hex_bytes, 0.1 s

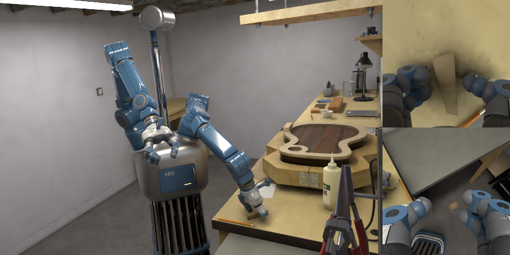R -129 349 1027, 29 74 -60, -90 0 -44, 39, tips 0 -32 116, 15 30 117, -15 30 117. L 185 615 1059, 28 95 13, 32 3 -95, 41, tips 0 32 107, 15 -31 109, -15 -31 109. Camera 634, -2 25 97, 99 10 0

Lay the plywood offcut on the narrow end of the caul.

800800800800800800A84800800800800800800800800800800800800800800800A5A800800800800800800800800800
